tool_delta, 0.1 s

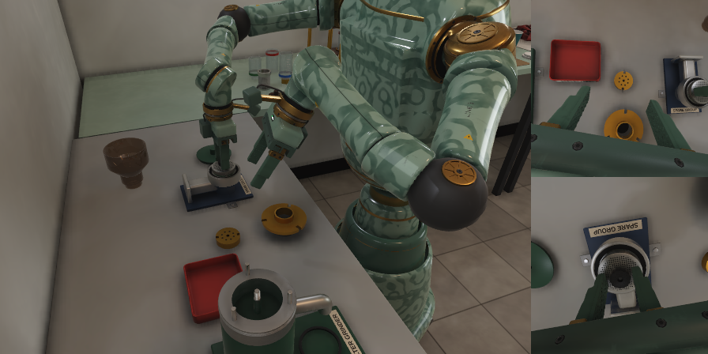R -112 510 826, -1 100 0, 39 0 -92, 33. L -22 406 625, -49 87 -5, -10 0 99, 76. Base. Camera 604, -1 56 83, 100 1 0

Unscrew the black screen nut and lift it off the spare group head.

R500501501500500553500 L500500500
